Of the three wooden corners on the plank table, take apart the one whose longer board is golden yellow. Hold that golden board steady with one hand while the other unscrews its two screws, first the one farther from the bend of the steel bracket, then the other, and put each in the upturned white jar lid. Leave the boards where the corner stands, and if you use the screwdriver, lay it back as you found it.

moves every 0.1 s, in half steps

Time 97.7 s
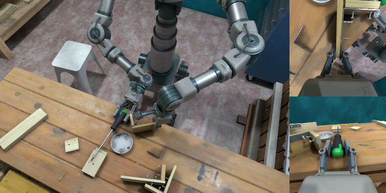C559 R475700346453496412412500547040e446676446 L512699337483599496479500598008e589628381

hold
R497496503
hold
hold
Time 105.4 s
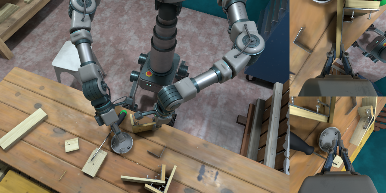C559 R477690320538575446537434435005e442624424 L512699337483599496479500598008e589628381

hold
hold
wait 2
R500494506
R502494507
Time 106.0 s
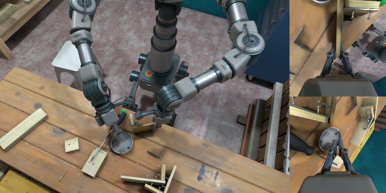C559 R477690320538575446538435434005e442624424 L512699337483598496479500598008e589628381

hold
hold
hold
R499512499
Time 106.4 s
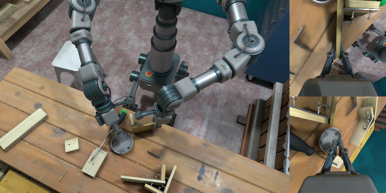C559 R477690320538575446538434435005e442624424 L512699337483599496479500598008e589628381

R500526494
R501526496
R500516500
hold
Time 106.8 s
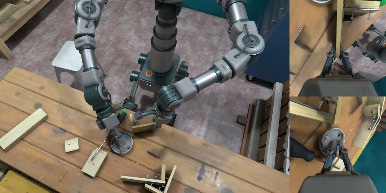C559 R477696318538575446538435434005e446630423 L512699337483599496479500598008e589628381

R500498506500500500510
R499496504500500500508
hold
hold
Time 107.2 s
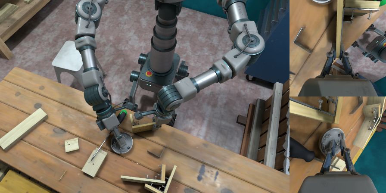C559 R477696318538575447538435434014e446630423 L512699337483598496479500598008e589628381

hold
hold
hold
hold
R500462506496496499500
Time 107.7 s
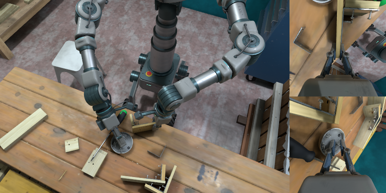C559 R477696318538575447538435434014e446630423 L512699337483599496479500598008e589628381

R499430504490494496500
R499420504476502484500
R504426511464508471500
R506442535465512464500
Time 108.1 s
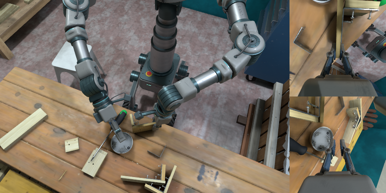C559 R478683319543565437532424444014e433624428 L512699337483598496479500598008e589628381

R511462557471514461500
R516474576475518459500
R521484585479522460500e449506540
R524490585485526463500e464512532
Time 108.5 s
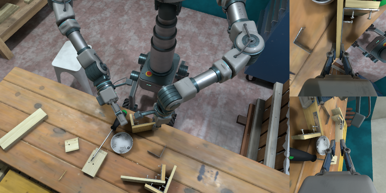C559 R481676333548533419498408461014e418622439 L512699337483599496479500598008e589628381

R526500579491528465500e480524520
R535512566494532471500
R544526550496534475500
R554538532499536480500
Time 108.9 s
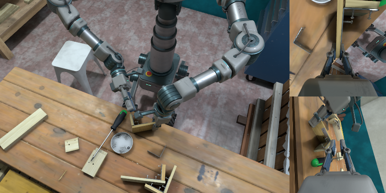C559 R488679347532518407469410471014e417628440 L512699337483599496479500598008e589628381

R561546519501540487500
R550540504497552497500
R534532492495556506500
R516524479498536506500
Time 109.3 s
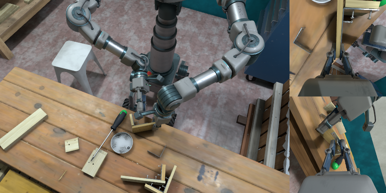C559 R498688348498516401458410487014e436642431 L512699337483599496479500598008e589628381

R501516472499514501500
R494506479
hold
hold
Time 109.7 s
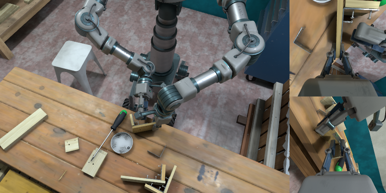C559 R498691344492515401457410490014e441645429 L512699337483598496479500598008e589628381

hold
hold
hold
R499496501
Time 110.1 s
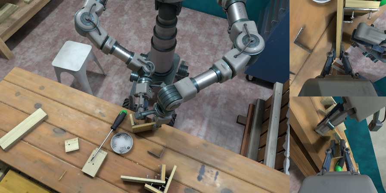C559 R498691344492515401457410490014e441645429 L512699337483599496479500598008e589628381

R499496499
hold
hold
hold
R493494493
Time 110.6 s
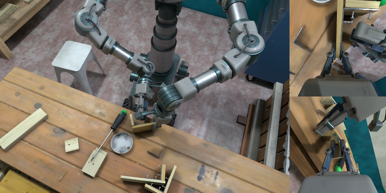C559 R498691343492515401457410490014e441645429 L512699337483599496479500598008e589628381

R488494484
R491494484
R496494489
hold
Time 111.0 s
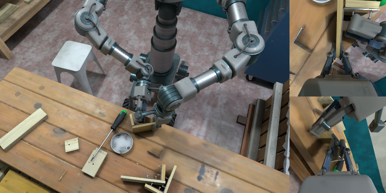C559 R496690339492515401457410490014e441644429 L512699337483599496479500598008e589628381

R500496500500500500486
hold
hold
hold
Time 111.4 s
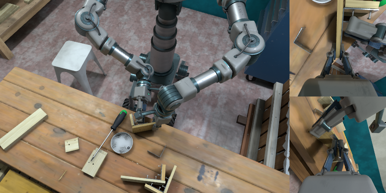C559 R496690339492515401457410489005e441644429 L512699337483598496479500598008e589628381

hold
hold
R499496504499500504500
R499498504494500522500
R500500503488500540500
